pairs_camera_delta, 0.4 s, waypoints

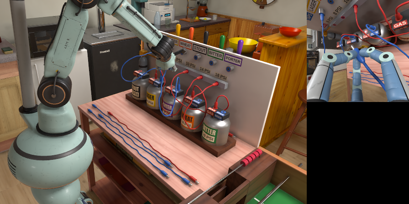R 68 -175 1287, 12 18 98, -12 98 -17, 10, tips 0 -10 144, 13 5 144, -13 4 144. Base. Camera 844, 3 -88 -47

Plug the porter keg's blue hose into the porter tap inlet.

position x=+138 y=+8 z=-39 rotation rx=+0.1 ry=+19.7 rz=+10.4 grip=-10 thumb thumb_x=+0 thumb_y=+9 thumb_z=-5 index index_x=-16 index_y=-6 index_z=-9 middle middle_x=+17 middle_y=-6 middle_z=-9
